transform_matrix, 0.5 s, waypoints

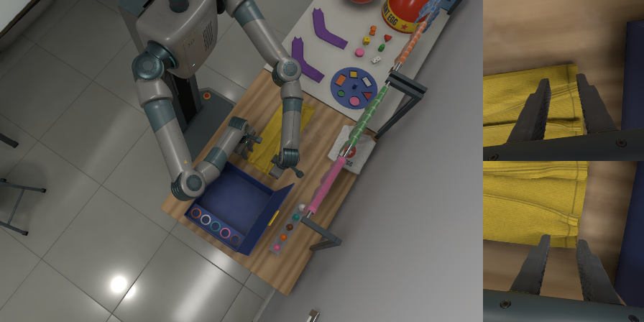R 467 -168 57, 22 0 -98, -1 -100 0, 36. L 615 -170 58, -14 0 -99, 0 -100 0, 36. Base. Camera 707 -628 1586, -15 26 -95, 84 54 1
right matrix: 0.976 -0.011 0.219 0.467 -0.011 -1.000 -0.003 -0.168 0.219 0.001 -0.976 0.057; gripper: 0.036
left matrix: 0.990 -0.001 -0.142 0.615 -0.002 -1.000 -0.001 -0.170 -0.142 0.001 -0.990 0.058; gripper: 0.036
base: 0.000 0.000 0.000

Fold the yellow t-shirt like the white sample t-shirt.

right matrix: 0.975 -0.011 0.221 0.470 -0.011 -1.000 -0.003 -0.168 0.221 0.001 -0.975 0.016
left matrix: 0.990 -0.003 -0.140 0.616 -0.003 -1.000 -0.002 -0.169 -0.140 0.002 -0.990 0.017
